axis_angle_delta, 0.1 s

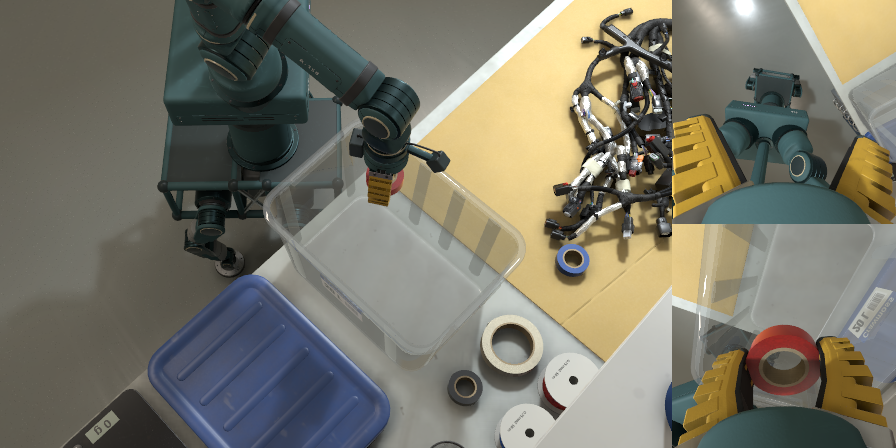R 328 -489 299, 0 1 -100, -25 -97 -1, 55. L 391 -36 530, 0 0 -100, 0 -100 0, 87. Camera 275 -1086 1364, -2 43 -90, 100 0 -3

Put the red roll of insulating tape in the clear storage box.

right position: -2.1 -2.7 -0.1; rotation: -0.45 0.50 -0.74 0.8; gripper: 4.5
left position: 0.0 0.0 0.0; gripper: 8.7
